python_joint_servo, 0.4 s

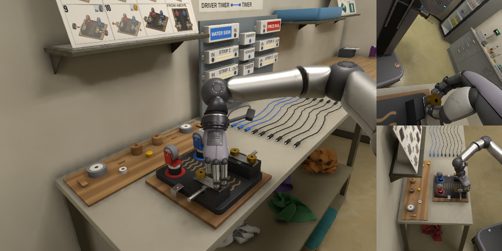R joints 125 72 56 106 -44 -79 -81, 395 -205 79, 1 -1 -100, -30 95 -1, 18, tips 12 23 105, 20 53 105, 5 55 105, -9 36 47. Torso joints 703. Base. Camera 247 249 426, 40 -82 -40, -91 -42 -5
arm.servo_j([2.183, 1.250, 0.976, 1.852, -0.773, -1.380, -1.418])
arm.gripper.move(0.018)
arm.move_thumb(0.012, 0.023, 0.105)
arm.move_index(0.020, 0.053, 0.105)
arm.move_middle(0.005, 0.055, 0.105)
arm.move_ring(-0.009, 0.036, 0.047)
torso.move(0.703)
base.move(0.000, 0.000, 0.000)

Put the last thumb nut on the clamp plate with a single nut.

arm.servo_j([2.362, 1.597, 0.924, 2.277, -1.444, -1.046, -0.102])
arm.gripper.move(0.002)
arm.move_thumb(0.012, 0.034, 0.102)
arm.move_index(0.019, 0.048, 0.104)
arm.move_middle(0.005, 0.048, 0.103)
